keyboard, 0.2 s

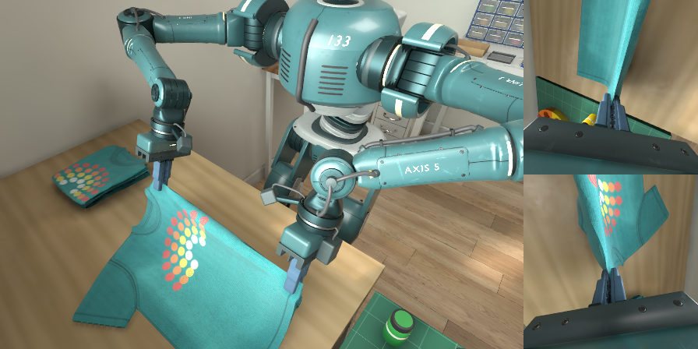R -230 484 541, -23 94 -27, -60 -35 -72, 4. L 55 484 291, -24 93 -27, 61 37 70, 4. Base. Camera 1390, 0 64 77, 100 0 0

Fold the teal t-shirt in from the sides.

R> d10 f15 w11 k2 j2 x4 L> d9 f15 w11 k2 j1 x2
